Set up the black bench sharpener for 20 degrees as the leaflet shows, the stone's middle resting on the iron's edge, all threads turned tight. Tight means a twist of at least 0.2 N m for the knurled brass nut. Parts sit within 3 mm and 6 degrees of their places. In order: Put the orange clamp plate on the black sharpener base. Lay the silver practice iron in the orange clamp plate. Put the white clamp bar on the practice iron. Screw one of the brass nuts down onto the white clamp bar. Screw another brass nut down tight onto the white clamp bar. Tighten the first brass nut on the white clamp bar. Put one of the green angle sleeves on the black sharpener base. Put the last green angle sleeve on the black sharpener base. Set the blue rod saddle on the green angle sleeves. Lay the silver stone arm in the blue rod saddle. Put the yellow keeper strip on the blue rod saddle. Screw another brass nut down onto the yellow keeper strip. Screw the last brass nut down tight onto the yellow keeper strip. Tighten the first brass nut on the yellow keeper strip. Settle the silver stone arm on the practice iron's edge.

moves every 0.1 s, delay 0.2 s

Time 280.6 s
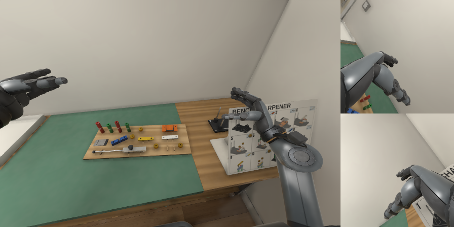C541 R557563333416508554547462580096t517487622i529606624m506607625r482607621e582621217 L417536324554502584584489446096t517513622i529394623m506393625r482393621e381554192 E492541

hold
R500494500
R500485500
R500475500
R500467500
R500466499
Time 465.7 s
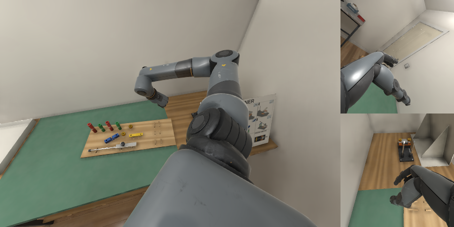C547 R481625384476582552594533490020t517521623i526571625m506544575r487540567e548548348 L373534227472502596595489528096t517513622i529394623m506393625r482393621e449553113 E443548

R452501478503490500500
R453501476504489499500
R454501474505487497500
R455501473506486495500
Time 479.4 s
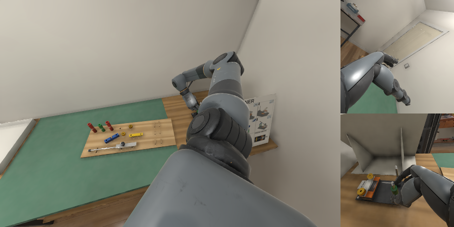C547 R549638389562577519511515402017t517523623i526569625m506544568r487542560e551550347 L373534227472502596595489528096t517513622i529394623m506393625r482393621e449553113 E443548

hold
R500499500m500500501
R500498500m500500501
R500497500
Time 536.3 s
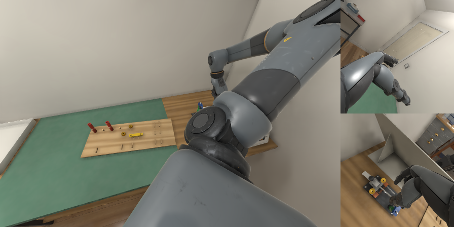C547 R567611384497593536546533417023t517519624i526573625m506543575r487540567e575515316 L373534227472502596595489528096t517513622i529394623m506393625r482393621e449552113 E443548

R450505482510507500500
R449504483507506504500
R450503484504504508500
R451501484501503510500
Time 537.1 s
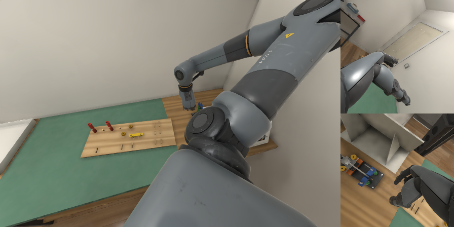C547 R524614369497583556527555421023t517519624i526573625m506543575r487540567e573514319 L373534227472502596595489528096t517513622i529394623m506393625r482393621e449552113 E443548

R451501485497502512500
R451501485496502511500
R451504485494503509500
R451507486492504507500
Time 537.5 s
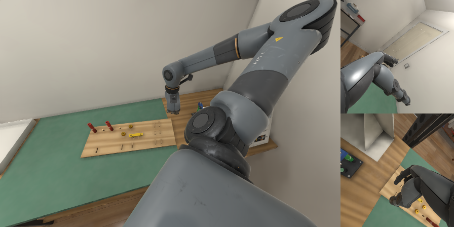C547 R501614362483583553514555418023t517519624i526573625m506543575r487540567e570518325 L373534227472502596595489528096t517513622i529394623m506393625r482393621e449552113 E443548

R451510487489504503500
R451513488487504500500
R452516488485505497500
R454518488484505495500e454536528
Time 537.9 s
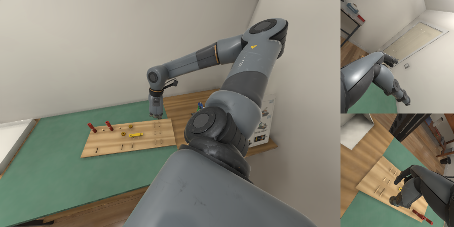C547 R479617355478587543504545411023t517519624i526573625m506543575r487540567e561528338 L373534227472502596595489528096t517513622i529394623m506393625r482393621e449552113 E443548

R454518488484505494500
R454519488485505493500
R456523488486505493500
R458527490487504494500
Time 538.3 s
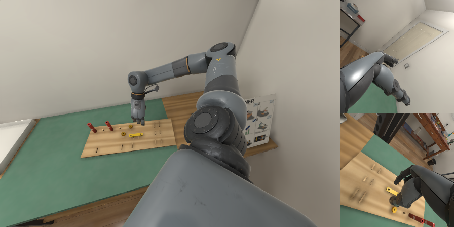C547 R459625348488597522499522403023t517519624i526573625m506543575r487540567e541545350 L373534227472502596595489528096t517513622i529394623m506393625r482393621e449552113 E443548

R468530492490503496500
R480531494493503497500
R491526497
R497518500
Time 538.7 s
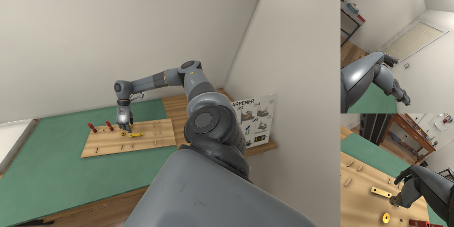C547 R442637343499600503494503400023t517519624i526573625m506543575r487540567e520560351 L373534227472502596595489528096t517513622i529394623m506393625r482393621e449552113 E443548

R500511501500500501500
R500506500
R500503500
hold
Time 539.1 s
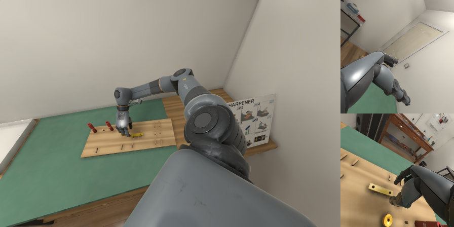C547 R439645342500600500493500400023t517519624i526573625m506543575r487540567e515566350 L373534227472502596595489528096t517513622i529394623m506393625r482393621e449552113 E443548

hold
R500506499t500502500i500497500
R500512498501499500500t500503499i500496499
R500515498t500509499i499490498m500500498r500500498
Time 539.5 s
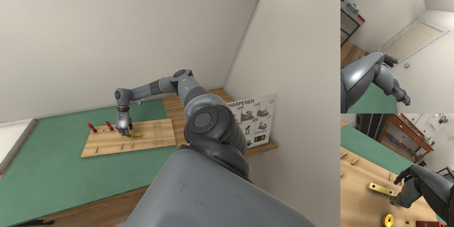C547 R439646342500600500493500400023t517519624i526573625m506543575r487540567e515567350 L373534227472502596595489528096t517513622i529394623m506393625r482393621e449552113 E443548

R499514500t500502500i500497500m500501500r500501500
R499512500t500506499i499494499m500500499r500500499
R500508499t500498501i501505501m500500501r500500501
R501504500m500500501
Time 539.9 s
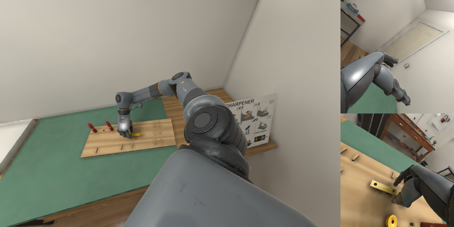C547 R439652342500600500493500400013t517525623i525566624m506544574r487540566e513569349 L373534227472502596595489528096t517513622i529394623m506393625r482393621e449552113 E443548

R500502500
R500501500
hold
hold
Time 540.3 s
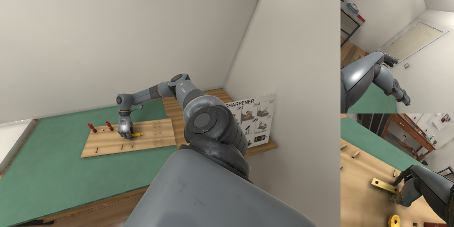C547 R439655341500600500493500400017t517523624i526570625m506544575r487540566e512571349 L373534227472502596595489528096t517513622i529394623m506393625r482393621e449552113 E443548

Rt500507500i500494500
hold
hold
Rt500506500i500494500
Rt500506500i500494500
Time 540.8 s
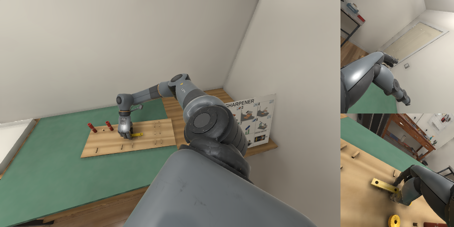C547 R439655342500600501493501400011t517528624i525565625m506544575r487540567e512571349 L373534227472502596595489528096t517513622i529394623m506393625r482393621e449552113 E443548

Rt500506500i500494500
Rt500503499i500498499
Rt501510497i500492497m500500499r500500499
Rt502516494i499485494m500500497r500500497
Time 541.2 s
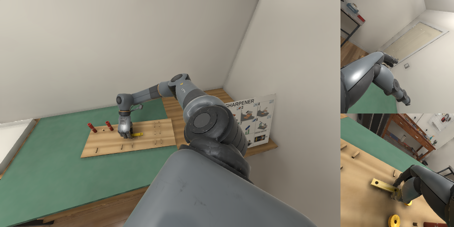C547 R439655342500600501493501400006t517531625i525561626m506544575r487540567e512571349 L373534227472502596595489528096t517513622i529394623m506393625r482393621e449552113 E443548

Rt502520493i498481493
Rm500500497r500500497
Rt504518494i498481492m500500497r500500497
Rm500500497
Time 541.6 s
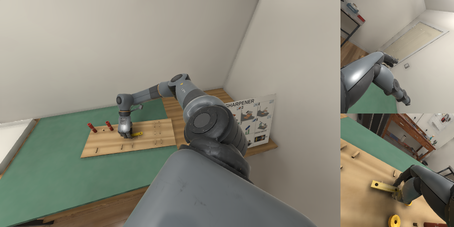C547 R439655341500600500493500400002t515533623i525560625m506544572r487540564e512571349 L373534227472502596595489528096t517513622i529394623m506393625r482393621e449552113 E443548

Rt506518494m500500497r500500497
hold
R500499500t507518494m500500497r500500497
R500498500
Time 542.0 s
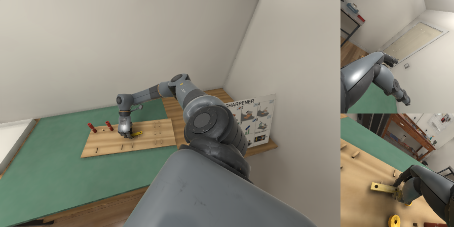C547 R439655341500600500493500400002t514533623i525560625m506544568r487541560e512571349 L373534227472502596595489528096t517513622i529394623m506393625r482393621e449552113 E443548

R501493500
R504485501501498501500m500500497r500501499
R509480502504496503500
R517478503507494504500
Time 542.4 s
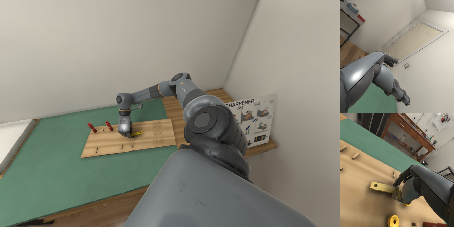C547 R439653341500600501494501400003t515533623i525560625m506544566r487541558e513570349 L373534227472502596595489528096t517513622i529394623m506393625r482393621e449552113 E443548

R524479504509492505500m500501499r500501499
R528481505511490507500
R530483505512489507500
R530484506513490506500
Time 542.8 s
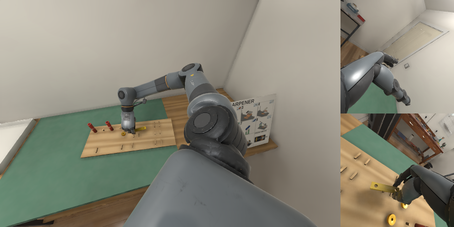C547 R447643344492599512504512401003t515533623i525560625m506545563r487542557e523561351 L373534227472502596595489528096t517513622i529394623m506393625r482393621e449552113 E443548

R530484506513490505500
R530484505514490505500
R531485506514490504500
R533485507514489502500
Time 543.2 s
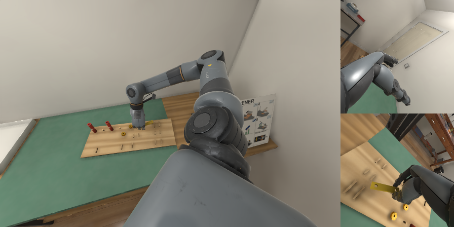C547 R460636347478593530517533407003t515533623i525560625m506545563r487542557e539549351 L373534227472502596595489528096t517513622i529394623m506393625r482393621e449552113 E443548

R535487508513489499500t507519494r500501500
R537490509512489496500
R539493510511489492500
R539495510509489488500
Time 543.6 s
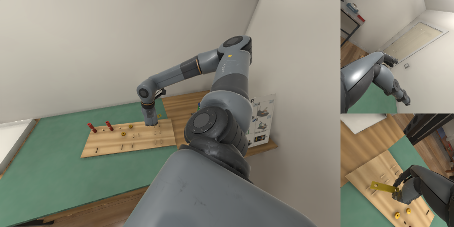C547 R475629351470585544531552421003t516533624i525560625m506545563r486543557e552537345 L373534227472502596595489528096t517513622i529394623m506393625r482393621e449552113 E443548

R538496510507490486500
R537498510506491486500
R537499510505491485500
R537498509505490484500
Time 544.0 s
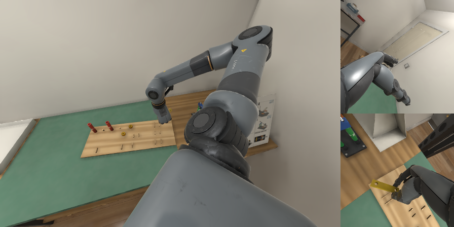C547 R492627356476583551552555435004t517532624i525560625m506545563r486543557e560531339 L373534227472502596595489528096t517513622i529394623m506393625r482393621e449552113 E443548

R537498510504490485500
R538498510503490485500
R538497510500490485500
R538495511497489486500
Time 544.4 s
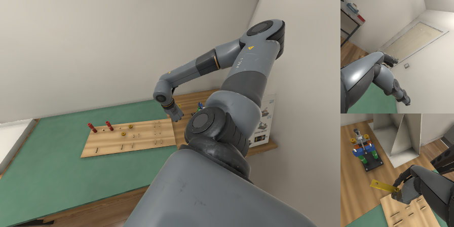C547 R509626361487583554573545448004t517532624i525560625m506545563r486543557e563527336 L373534227472502596595489528096t517513622i529394623m506393625r482393621e449552113 E443548

R537493512493489488500e511491487
R534492511490490491500
R531492510488490493500
R530492510487490494500
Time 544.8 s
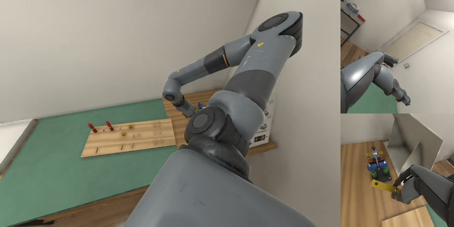C547 R526624366495588547588527460004t517532624i525560625m506545563r486543557e567523331 L373534227472502596595489528096t517513622i529394623m506393625r482393621e449552113 E443548

R528491510486490494500
R528491510486490495500
R528492510486489496500
R527493510486489497500
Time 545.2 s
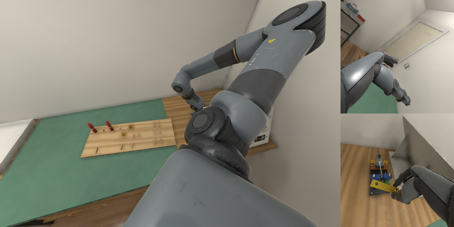C547 R539620370498596527595511470004t517532624i525560625m506545563r486543557e570519326 L373534227472502596595489528096t517513622i529394623m506393625r482393621e449552113 E443548

R525495509487490498500
R521499507489492498500
R515503505492494499500
R509507503496496499500
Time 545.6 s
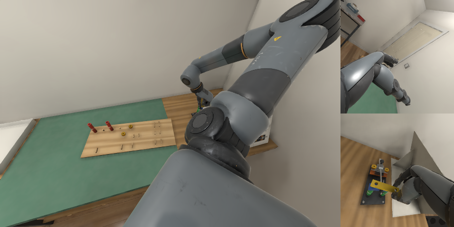C547 R551618373499600507599502484004t517532624i525560625m506545563r486543557e571516322 L373534227472502596595489528096t517513622i529394623m506393625r482393621e449552113 E443548

R504507502498498499500
R502505501
R501503500
hold
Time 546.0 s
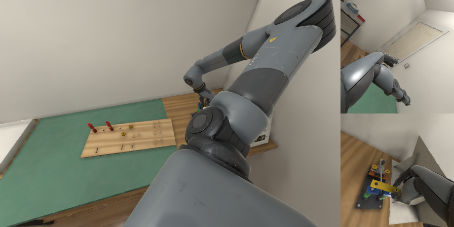C547 R554621374501600500599499489004t517532624i525560625m506545563r486543557e571517324 L373534227472502596595489528096t517513622i529394623m506393625r482393621e449552113 E443548

R500500500
hold
hold
R500500500
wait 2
R500502500500497501500
R500503500501495501500
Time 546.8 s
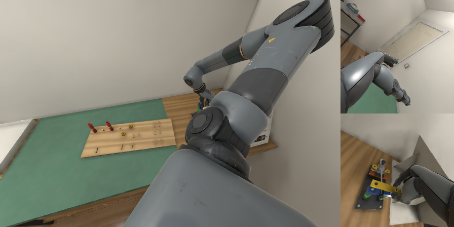C547 R554621374501600500599499489004t517532624i525560625m506545563r486543557e570517324 L373534227472502596595489528096t517513622i529394623m506393625r482393621e449552113 E443548

R501503499502495500500
R501503499502495500500
R501504500501496500500
R501504500501497500500
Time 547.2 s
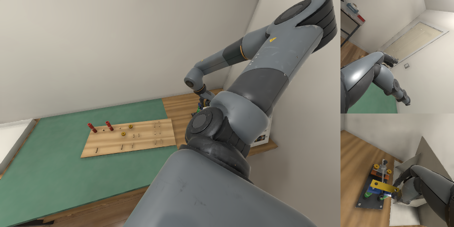C547 R554622374500600501600500495004t517532624i525560625m506545563r486543557e571517323 L373534227472502596595489528096t517513622i529394623m506393625r482393621e449552113 E443548

R500503500
R500501500501499499500
hold
R500500500500500500500
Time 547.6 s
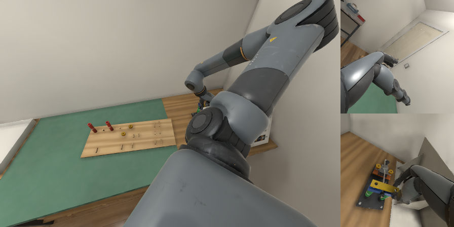C547 R555624374500600503600500499004t517532624i525560625m506545563r486543557e571517323 L373534227472502596595489528096t517513622i529394623m506393625r482393621e449552113 E443548

hold
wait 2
R500502500
R500504500500501499500
R500505500
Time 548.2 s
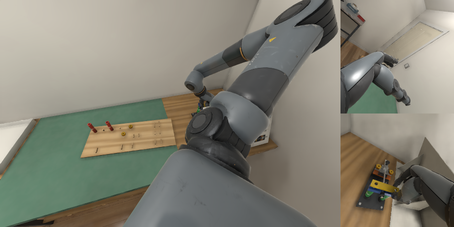C547 R555624374501600503600499500004t517532624i525560625m506545563r486543557e570517323 L373534227472502596595489528096t517513622i529394623m506393625r482393621e449552113 E443548

R500505500
R500505500
R500505500
R500505500
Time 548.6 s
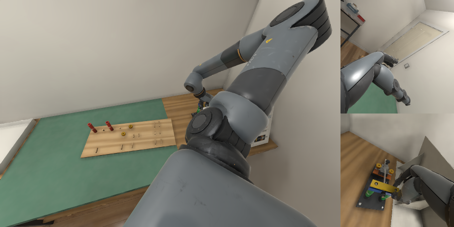C547 R555626374502600503600499499004t517532624i525560625m506545563r486543557e570518325 L373534227472502596595489528096t517513622i529394623m506393625r482393621e449552113 E443548

R500504500
hold
hold
hold
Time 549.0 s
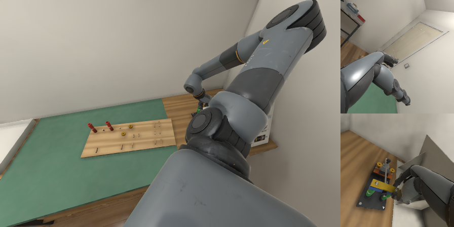C547 R555628375502600503600499499004t517532624i525560625m506545563r486543557e569519326 L373534227472502596595489528096t517513622i529394623m506393625r482393621e449552113 E443548

R500500500499500500500
R500499500497499500500
R500500500497499501500
R500501500
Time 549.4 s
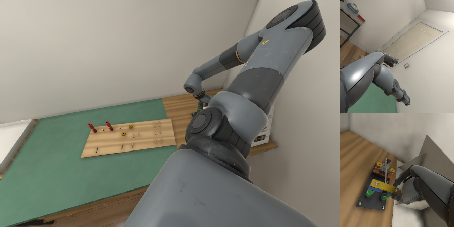C547 R555628375502600502600498499004t517532624i525560625m506545563r486543557e569519326 L373534227472502596595489528096t517513622i529394623m506393625r482393621e449552113 E443548

R500501500
R500502500
Rt504519493
R500500500
hold
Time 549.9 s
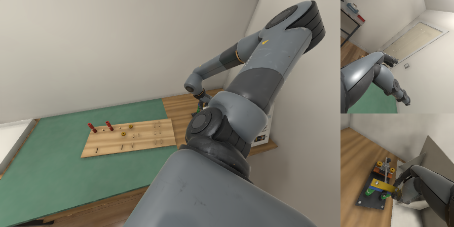C547 R555628375501600500600499500004t517532624i525560625m506545563r486543557e569519327 L373534227472502596595489528096t517513622i529394623m506393625r482393621e449552113 E443548

hold
hold
hold
hold
